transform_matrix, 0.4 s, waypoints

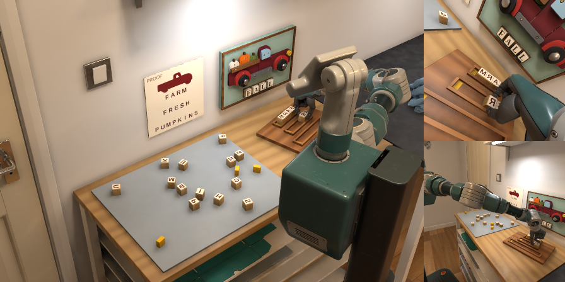R 447 -656 49, -2 0 -100, 100 0 -2, 11, tips 15 27 124, 15 63 125, 6 45 63, -10 43 56, -22 42 51. Base. Camera -325 937 1220, 48 -64 -60, -80 -61 0
matrix: 0.000 1.000 -0.022 0.447 1.000 0.000 -0.005 -0.656 -0.005 -0.022 -1.000 0.049; gripper: 0.011; thumb: 0.015 0.027 0.124; index: 0.015 0.063 0.125; middle: 0.006 0.045 0.063; ring: -0.010 0.043 0.056; little: -0.022 0.042 0.051
base: 0.000 0.000 0.000

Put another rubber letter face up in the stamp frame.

matrix: -0.001 1.000 0.009 0.447 1.000 0.001 -0.002 -0.657 -0.002 0.009 -1.000 0.046; gripper: 0.013; thumb: 0.015 0.026 0.124; index: 0.015 0.064 0.125; little: -0.021 0.042 0.051
base: 0.000 -0.001 0.000
